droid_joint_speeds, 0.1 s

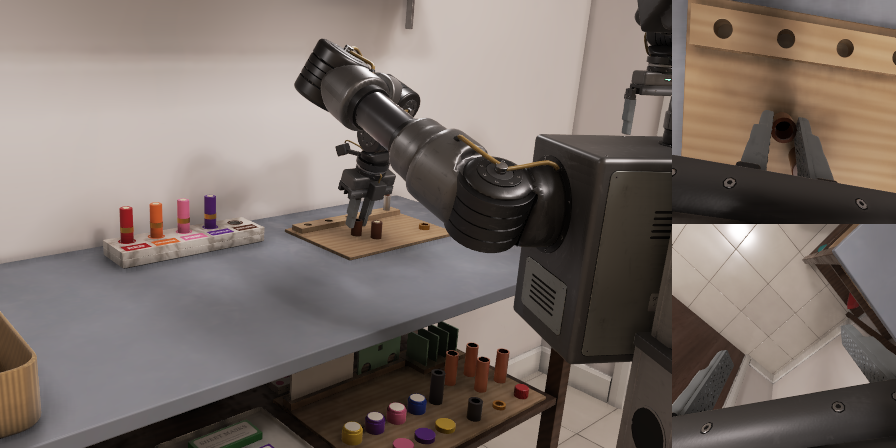R joints 141 16 -141 68 -84 55 122, 572 -311 263, 0 0 -100, 0 100 0, 110. L joints 115 29 -121 88 -70 5 -9, 639 310 41, 27 13 -95, 42 -91 0, 23. Torso joints 548. Base. Camera -761 623 460, 94 -18 -29, -17 -98 5

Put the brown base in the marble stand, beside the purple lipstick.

[0.01, 0.01, 0.01, 0.02, 0.00, -0.01, 0.01, 0.00, 0.13, 0.02, 0.02, -0.04, -0.10, 0.11, -0.08, 1.00, 0.000, 0.000, 0.000, 0.00]
